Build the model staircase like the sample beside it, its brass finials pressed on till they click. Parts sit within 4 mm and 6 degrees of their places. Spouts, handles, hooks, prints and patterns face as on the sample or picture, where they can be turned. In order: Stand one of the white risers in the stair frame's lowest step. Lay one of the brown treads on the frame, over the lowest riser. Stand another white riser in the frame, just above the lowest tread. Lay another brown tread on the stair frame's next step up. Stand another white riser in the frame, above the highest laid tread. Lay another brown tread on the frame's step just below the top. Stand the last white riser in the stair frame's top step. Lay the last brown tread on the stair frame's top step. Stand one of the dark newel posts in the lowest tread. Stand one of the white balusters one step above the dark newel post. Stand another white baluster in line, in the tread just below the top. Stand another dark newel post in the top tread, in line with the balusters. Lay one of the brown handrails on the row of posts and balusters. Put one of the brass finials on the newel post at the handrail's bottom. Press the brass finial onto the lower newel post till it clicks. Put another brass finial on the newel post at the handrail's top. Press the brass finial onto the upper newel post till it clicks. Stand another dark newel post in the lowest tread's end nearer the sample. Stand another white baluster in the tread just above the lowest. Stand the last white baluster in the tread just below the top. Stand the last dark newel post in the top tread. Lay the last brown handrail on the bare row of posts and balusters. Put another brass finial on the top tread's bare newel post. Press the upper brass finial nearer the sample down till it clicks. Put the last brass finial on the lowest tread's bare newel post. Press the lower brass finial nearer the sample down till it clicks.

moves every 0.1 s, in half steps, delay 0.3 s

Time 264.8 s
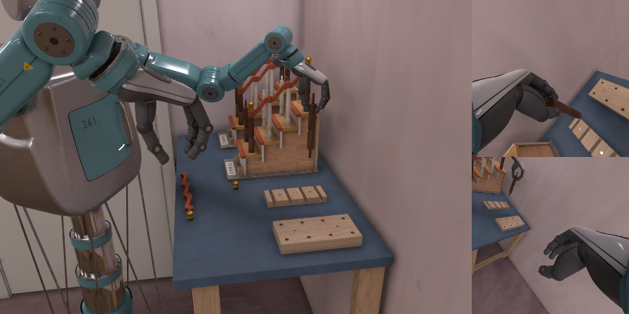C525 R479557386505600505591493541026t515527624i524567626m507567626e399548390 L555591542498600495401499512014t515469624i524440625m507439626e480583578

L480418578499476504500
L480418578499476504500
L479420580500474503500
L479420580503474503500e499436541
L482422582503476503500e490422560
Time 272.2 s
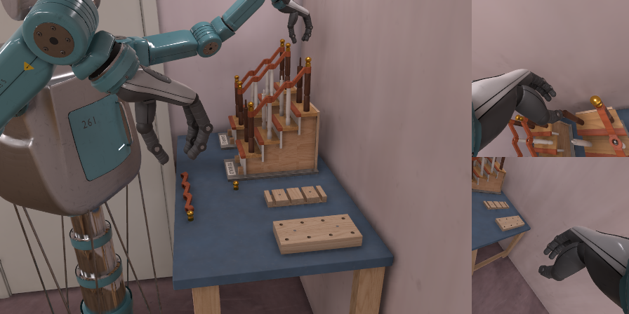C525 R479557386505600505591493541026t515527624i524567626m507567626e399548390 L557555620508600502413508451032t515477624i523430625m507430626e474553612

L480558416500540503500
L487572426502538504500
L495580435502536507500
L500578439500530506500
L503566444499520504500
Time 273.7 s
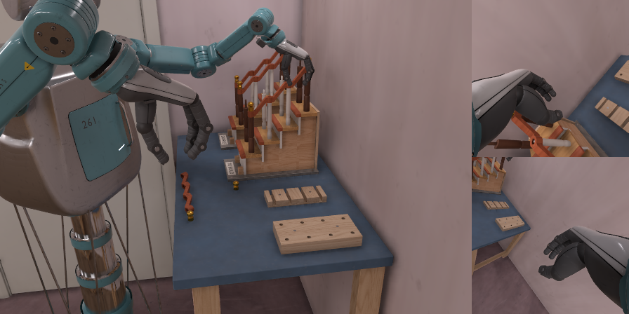C525 R479557386505600505591493541026t515527624i524567626m507567626e399548390 L549583577506600501401506510032t515477624i523430625m507430626e470572615

R499452502e521474513 L497452500e502468486
R500446500e521464515 L497448500e503464484
R501450498e518462513 L500450500e503462487
R500458500e512466510 L503458500e502464489
R500464500e511470509 L503462500e501466490
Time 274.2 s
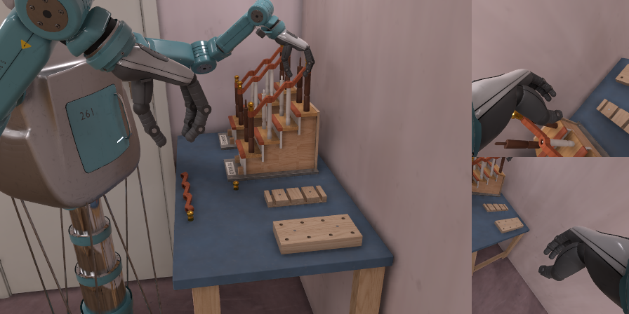C525 R479549386505600505591493541026t515527624i524567626m507567626e402545392 L549574578506600500401506510032t515477624i523430625m507430626e470568613

R502472501e509476508 L500472500e497472492
R502486501e509490508 Le498490493
Re506502505
R501502498 L501502498
hold
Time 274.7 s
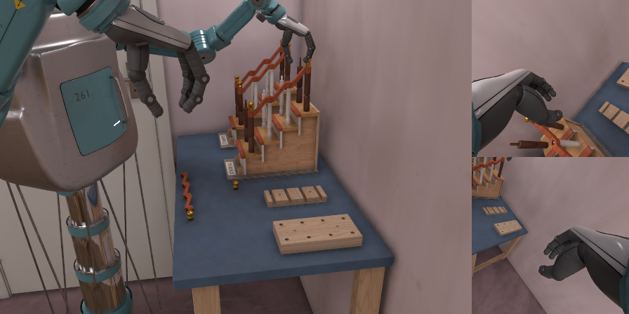C525 R479539386505600505591493541026t515527624i524567626m507567626e406536395 L550564578506600500401506510032t515477624i523430625m507430626e470558610

hold
L493506499
L484514497t500498500i500502500m500502500
L471528491t501497500i500501500m500502499
L458542482500498500500t501489498i500505499m500506498
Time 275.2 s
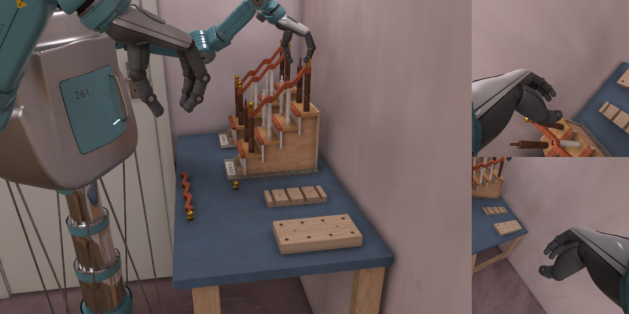C525 R479539386505600505591493541026t515527624i524567626m507567626e407536395 L550565578506600501401506510032t515477624i523430625m507430626e470558609

L444558473501498498500t500498500i500501500m500502500
L435570465503498497500t501491498i500505499m500505499
L429578463505496497500t499504501i500500501m500498501
L428582464507494495500
L427584469505494494500
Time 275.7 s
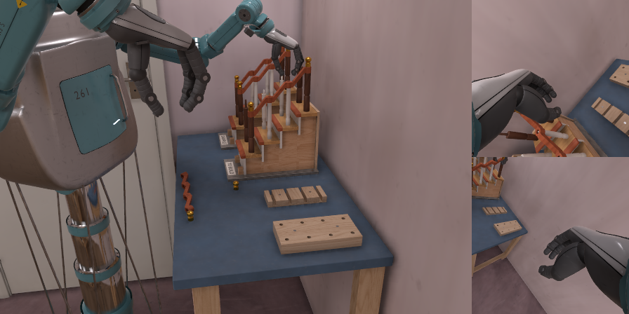C525 R479539386505600505591493541026t515527624i524567626m507567626e407536395 L539576573508600501401508509022t516470623i523433625m507434625e464565614

L427586474505494494500
L428590485504496495500t500501500
L429592494504496495500
L428590501504496495500
L429590505502498494500
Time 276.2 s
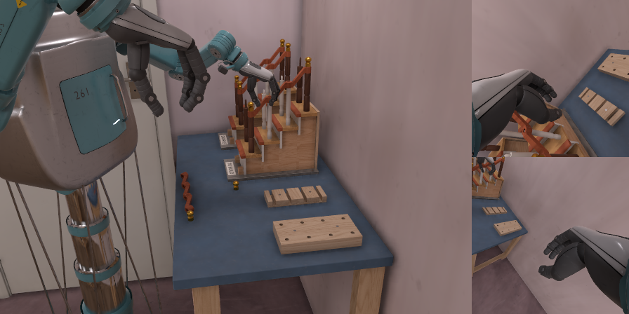C525 R479539386505600505591493541026t515527624i524567626m507567626e407536395 L520598565513599507401513504026t515474624i523433626m507433625e451576620

L429590512e436508532
L427588517500500497500e434500533
L426588521497502497500e433494532
L425584523495502496500e431492528
L422584523494502498500e431492525
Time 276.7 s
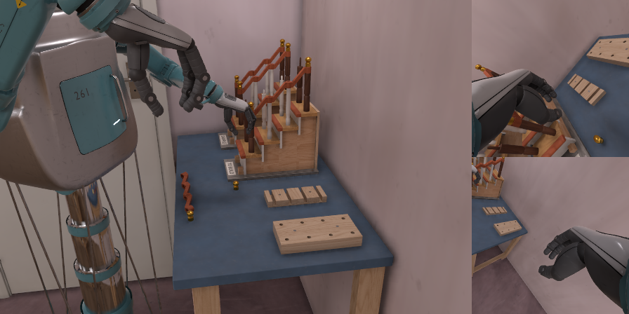C525 R479539386505600505591493541026t515527624i524567626m507567626e407536395 L501622567517598509402517503026t515474624i523433626m507432625e434582627

L419580520494504498500e432492518
L415576516494504498500e430494514
L410570512493504499500
L405562503493504499500
L402552494494504500500
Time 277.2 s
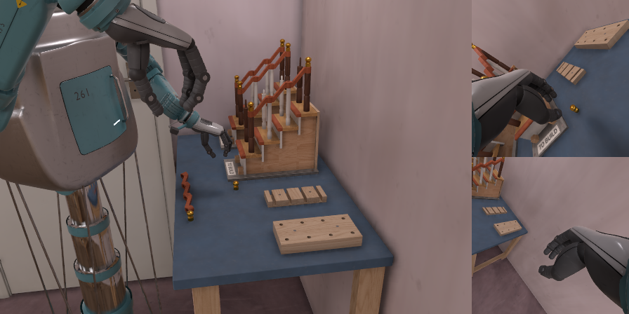C525 R479539386505600505591493541026t515527624i524567626m507567626e407536395 L480644572521598504402520504026t515474624i523433626m507432625e416580633

L407542486
L421532482499502502500e448508484
L442526482e465508486
L464524487
L484522494
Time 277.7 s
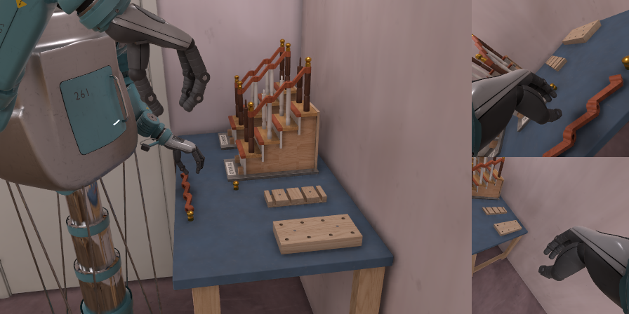C525 R479539386505600505591493541026t515527624i524567626m507567626e407536395 L456658571521598499402521506026t515474624i523433626m507432625e397581632

L497518497
L503510500
hold
hold
hold
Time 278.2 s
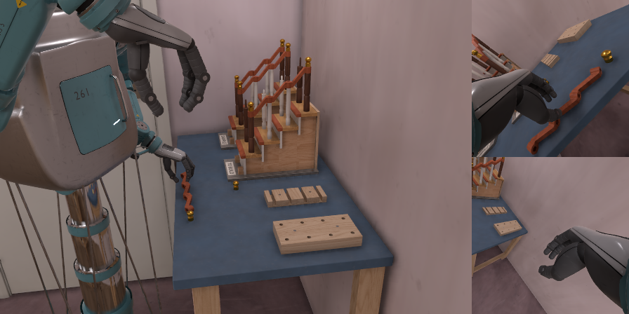C525 R479539386505600505591493541026t515527624i524567626m507567626e407536395 L449663568520598498402520507026t515474624i523433626m507432625e391583629

Le485502495
Le458504482
L498500499e437504469
Le430506461
Le432506457
L500500500498500499500e436506452
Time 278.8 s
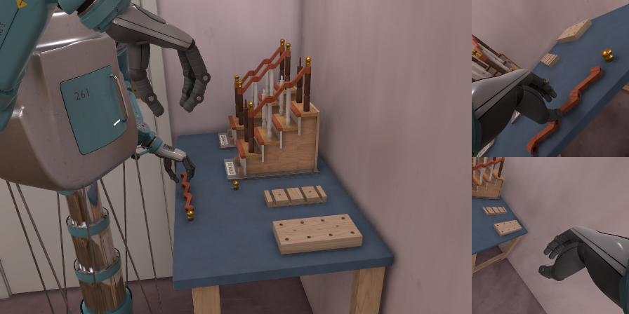C525 R479539386505600505591493541026t515527624i524567626m507567626e407536395 L449664568520598498402520507026t515474624i523433626m507432625e387584627

R500500500 Le444504452
hold
hold
L502500501
hold
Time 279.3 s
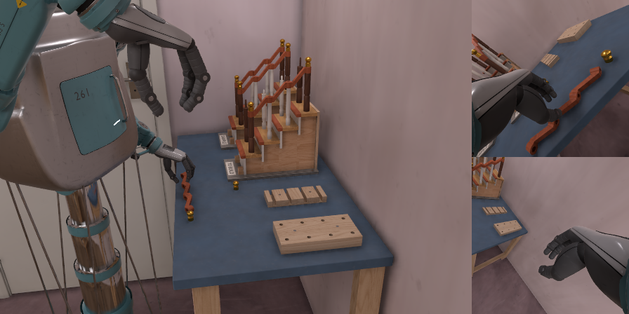C525 R479539386505600505591493541026t515527624i524567626m507567626e407536395 L449664568520598498402521506026t515474624i523433626m507432625e370585616

hold
L502506501
L506512502
L507518504501500498500
L509526502
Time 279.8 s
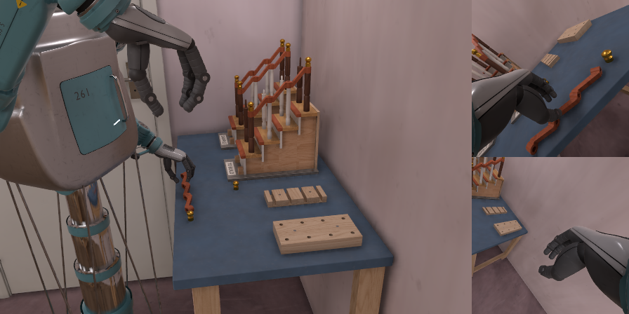C525 R479539386505600505591493541026t515527624i524567626m507567626e407536395 L449664568521598498402521506026t515474624i523433626m507432625e369585615

L507532501
L507536501t500498500i500504499m500503500
L506530500t500496500i500506499m500505500
L506518500i500506500m500505500
L503508500t500496500m500505500
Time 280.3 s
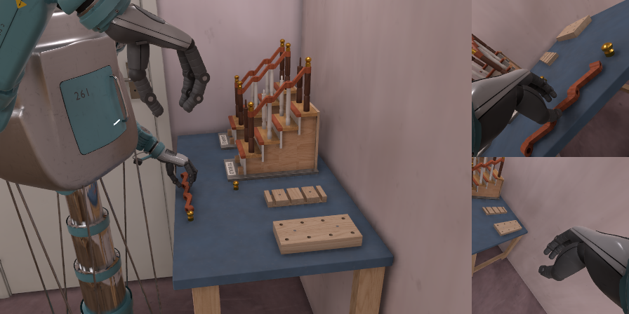C525 R479539386505600505591493541026t515527624i524567626m507567626e407536395 L451669569521598498403521507026t515474624i523433626m507432625e371588612

Lt500497500i500504500m500505500
Lt500497500i500505500m500505500
Lt500497500i500505500m500505500
Lt500496500i500505500m500505500
Lt500501500i500501500m500503500
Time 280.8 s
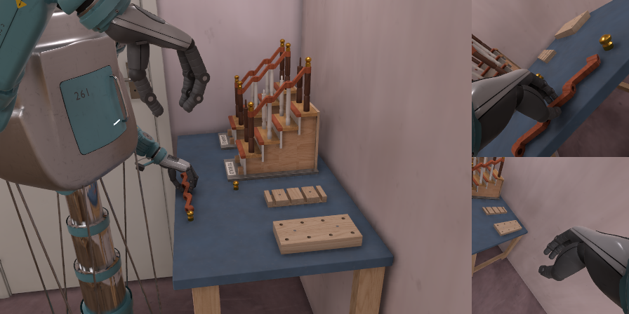C525 R479539386505600505591493541026t515527624i524567626m507567626e407536395 L452674569521598498403521507015t515469624i523440626m507439625e371591609

Lt501494498i500503498m500502498
Lt501488496i499505497m499504497
L500500500t502483494i499507497m499506496
L500492500t501484495
L500480500t501485496
